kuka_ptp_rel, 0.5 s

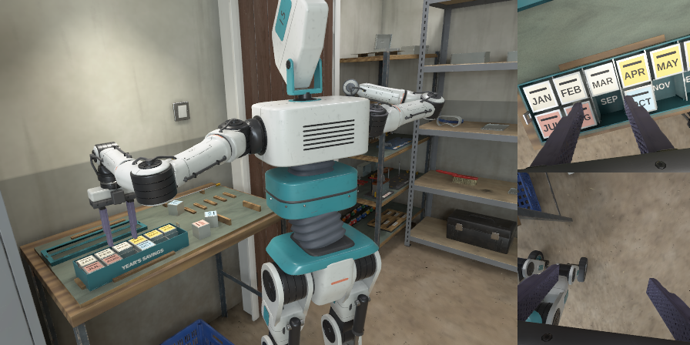R joints 107 84 -84 135 -73 105 -127, 288 -330 219, 0 0 -100, 0 -100 0, 128. L joints 99 132 -96 116 84 -94 1, 146 586 106, 0 1 -100, 28 -96 -1, 59. Torso joints 406. Base. Camera -864 523 566, 89 -34 -29, -37 -93 -6

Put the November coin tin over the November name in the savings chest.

R: PTP_REL {A1 0.03, A2 -0.02, A3 0.03, A4 -0.05, A5 0.04, A6 0.05, A7 -0.01}
L: PTP_REL {A1 0.76, A2 -16.56, A3 -5.03, A4 15.43, A5 0.58, A6 1.96, A7 19.57}
